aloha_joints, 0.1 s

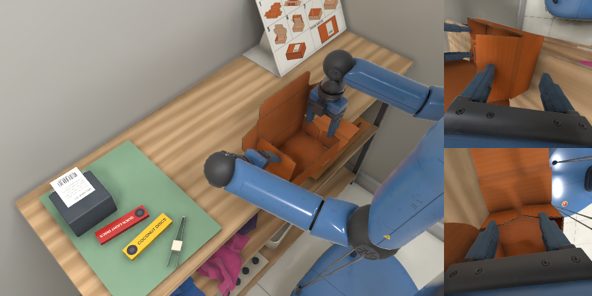R joints -19 -1 103 0 -101 -68, 408 -103 72, 1 0 -100, -100 5 -1, 67. L joints 14 0 92 44 -104 -11, 413 145 88, -5 -70 -71, 4 71 -70, 75. Torso joints 790. Base. Camera 94 630 890, 44 -45 -78, -72 -69 -1
[0.246, -0.002, 1.612, 0.763, -1.817, -0.194, 0.80, -0.332, -0.025, 1.789, -0.003, -1.760, -1.187, 0.72, 0.790, 0.000, 0.000, 0.000]

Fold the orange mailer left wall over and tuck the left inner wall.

[0.230, -0.004, 1.601, 0.766, -1.793, -0.189, 0.80, -0.326, -0.024, 1.759, 0.003, -1.740, -1.193, 0.72, 0.789, 0.000, 0.000, 0.000]
